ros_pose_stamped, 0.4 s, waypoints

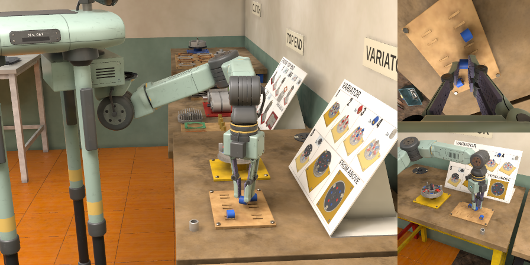R 385 -512 55, 0 0 -100, 64 -77 0, 16. Base. Camera -174 -1504 555, 39 87 -30, 91 -41 -1
pose: {position: {x: 0.3850, y: -0.5117, z: 0.0554}, orientation: {x: 0.940, y: 0.341, z: 0.001, w: 0.002}}
gripper: {position: 0.0163}
base: {forward: 0.0000, left: 0.0000, turn_left: 0.000}

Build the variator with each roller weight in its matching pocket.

pose: {position: {x: 0.4067, y: -0.4576, z: 0.1030}, orientation: {x: 0.957, y: 0.290, z: 0.000, w: 0.000}}
gripper: {position: 0.0126}
